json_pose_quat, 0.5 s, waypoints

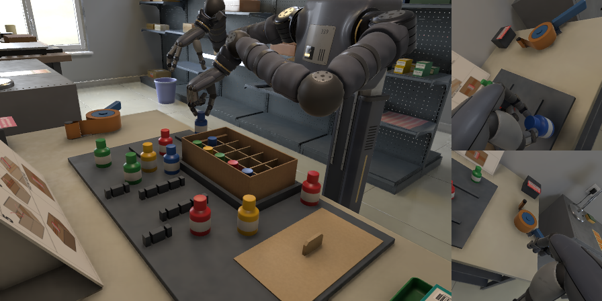R 473 -246 191, 0 0 -100, 100 0 0, 96, tips 15 -12 123, 21 106 124, 4 106 125, -13 107 122, -28 104 102. L 511 -15 100, 0 0 -100, -96 27 0, 9, tips 15 -29 124, 15 -62 125, 6 -44 72, -10 -40 64, -21 -40 58. Base. Camera 824 847 386, -38 -83 -41, -91 41 3
{"right": {"position": [0.473, -0.246, 0.191], "rotation": [0.000, -0.707, -0.707, 0.000], "gripper": 0.096, "thumb": [0.015, -0.012, 0.123], "index": [0.021, 0.106, 0.124], "middle": [0.004, 0.106, 0.125], "ring": [-0.013, 0.107, 0.122], "little": [-0.028, 0.104, 0.102]}, "left": {"position": [0.511, -0.015, 0.100], "rotation": [0.002, -0.604, 0.797, 0.000], "gripper": 0.009, "thumb": [0.015, -0.029, 0.124], "index": [0.015, -0.062, 0.125], "middle": [0.006, -0.044, 0.072], "ring": [-0.010, -0.040, 0.064], "little": [-0.021, -0.040, 0.058]}, "base": [0.000, 0.000, 0.000]}

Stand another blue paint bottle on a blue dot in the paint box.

{"right": {"position": [0.472, -0.246, 0.191], "rotation": [-0.001, -0.707, -0.707, 0.000]}, "left": {"position": [0.517, 0.060, 0.175], "rotation": [-0.001, -0.603, 0.798, -0.001], "gripper": 0.000, "thumb": [0.016, -0.039, 0.121], "index": [0.017, -0.051, 0.122], "middle": [0.006, -0.044, 0.067], "ring": [-0.010, -0.040, 0.060], "little": [-0.021, -0.040, 0.054]}}
